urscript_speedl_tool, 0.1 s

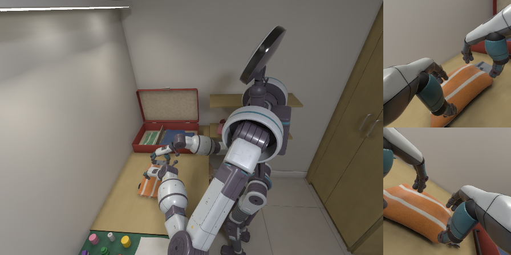R -289 963 970, -23 97 2, -97 -23 5, 80, tips 21 8 153, 30 108 155, 5 108 155. L -297 967 823, -11 96 26, 92 20 -33, 80, tips 21 -8 153, 30 -108 155, 6 -108 154. Base. Camera 1056, -3 56 83, 100 6 0

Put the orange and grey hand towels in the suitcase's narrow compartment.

speedl(in_tool([0.002, -0.014, 0.022, 0.00, 0.00, 0.00]), a=5) # right
rq_move(83) # right
set_thumb([0.000, 0.000, 0.000]) # right
set_index([0.000, 0.000, 0.000]) # right
set_middle([0.000, 0.000, 0.000]) # right
speedl(in_tool([-0.002, 0.003, 0.015, 0.00, 0.00, 0.00]), a=5) # left
rq_move(82) # left
set_thumb([0.000, 0.000, 0.000]) # left
set_index([0.000, 0.000, 0.000]) # left
set_middle([0.000, 0.000, 0.000]) # left
set_base([0.000, 0.000, 0.00])
